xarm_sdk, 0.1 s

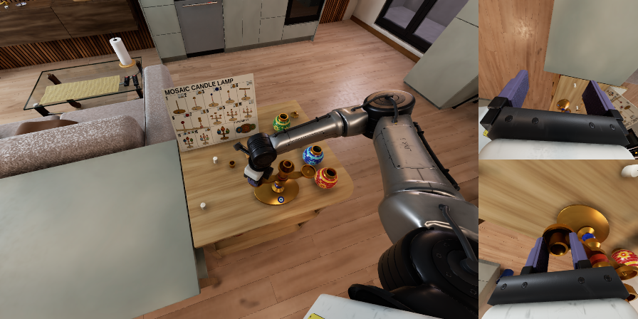R 397 -295 161, 0 1 -100, 22 -98 -1, 38. L 420 310 445, 0 0 -100, 93 -36 0, 94. Base. Camera 212 -46 756, 40 -36 -84, -66 -75 0
right.set_servo_cartesian([397.2, -295.4, 160.7, -179.7, 0.0, 12.7])
right.set_gripper_position(343)
left.set_servo_cartesian([420.1, 310.4, 444.6, 179.9, 0.0, 68.8])
left.set_gripper_position(850)
base.move(0.0, 0.0, 0.0)

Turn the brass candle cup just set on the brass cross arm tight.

right.set_servo_cartesian([397.2, -295.5, 161.0, -179.7, 0.1, 39.7])
left.set_servo_cartesian([420.2, 310.3, 444.7, 179.9, 0.0, 68.8])
base.move(0.1, 0.1, 0.0)
